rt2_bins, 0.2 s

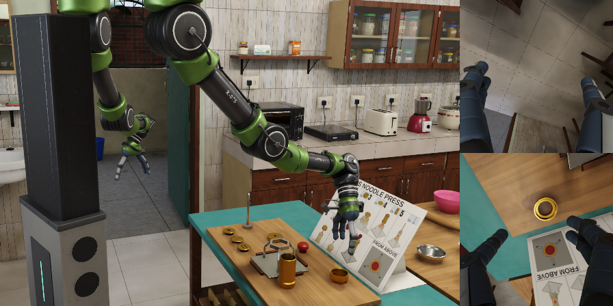R 612 -375 166, 0 1 -100, 60 80 0, 84, tips 0 -50 146, 12 50 147, -12 50 147. L 442 593 188, 0 0 -100, -100 0 0, 126, tips 0 75 145, 12 -74 147, -12 -74 147. Base. Camera -526 -1037 774, 67 70 -25, 73 -69 2

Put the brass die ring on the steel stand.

0 135 133 121 128 127 196 142 128 144 127 128 117 127 128 117 127 128 128 128 128 128 128 0 128 128 128 128 128 128 128 128 128 128 128 128
